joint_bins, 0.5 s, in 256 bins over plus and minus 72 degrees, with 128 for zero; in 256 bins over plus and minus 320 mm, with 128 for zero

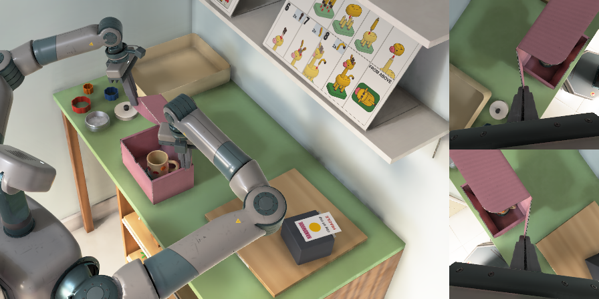R joints 99 22 -76 105 -87 96 52, 580 -14 194, 19 12 -97, 53 -85 0, 2. L joints 102 48 -82 88 -78 94 -21, 670 298 193, 11 -20 -97, -89 -45 -1, 2. Torso joints 587. Base. Camera -326 -885 1497, 55 45 -70, 66 -75 4

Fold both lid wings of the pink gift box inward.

138 109 116 115 131 131 197 0 135 125 122 151 119 126 215 0 127 128 128 128
